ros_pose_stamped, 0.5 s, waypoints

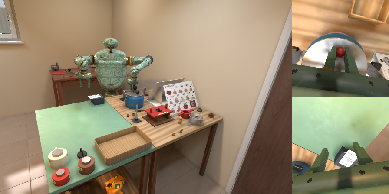R 657 -219 252, 0 0 -100, -35 -94 0, 62. L 505 223 163, -16 -7 -98, -43 90 0, 21. Base. Camera 2146 55 782, -90 18 -39, 17 98 6
right_pose: {position: {x: 0.6572, y: -0.2187, z: 0.2521}, orientation: {x: -0.984, y: 0.180, z: 0.001, w: 0.002}}
right_gripper: {position: 0.0621}
left_pose: {position: {x: 0.5053, y: 0.2228, z: 0.1630}, orientation: {x: 0.218, y: -0.972, z: 0.019, w: 0.085}}
left_gripper: {position: 0.0206}
base: {forward: 0.0000, left: 0.0000, turn_left: 0.000}

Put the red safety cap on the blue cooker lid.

right_pose: {position: {x: 0.6578, y: -0.2186, z: 0.2515}, orientation: {x: -0.984, y: 0.180, z: 0.002, w: 0.002}}
left_pose: {position: {x: 0.5057, y: 0.2231, z: 0.1612}, orientation: {x: 0.218, y: -0.972, z: 0.019, w: 0.085}}
left_gripper: {position: 0.0306}
